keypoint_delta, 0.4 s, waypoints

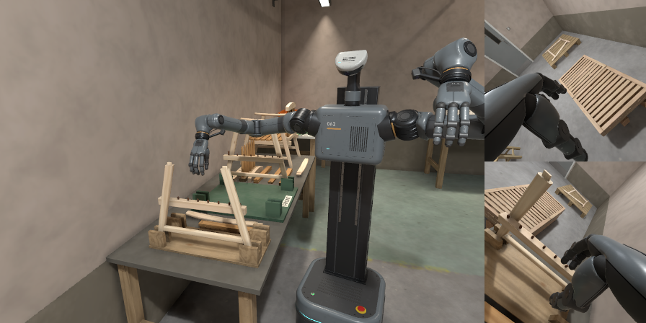R -190 381 1233, 1 100 1, -24 1 -97, 55, tips 17 11 123, 27 83 125, 6 82 124, -16 83 121. L 498 154 716, 0 100 0, 49 0 87, 96, tips 17 13 122, 29 -106 123, 6 -107 125, -18 -107 121. Base. Camera 703, -1 27 96, 100 4 0

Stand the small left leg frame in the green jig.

R496575390506501498489498493t499499500i500500500m500500500r500500500 L500500500 B500500500
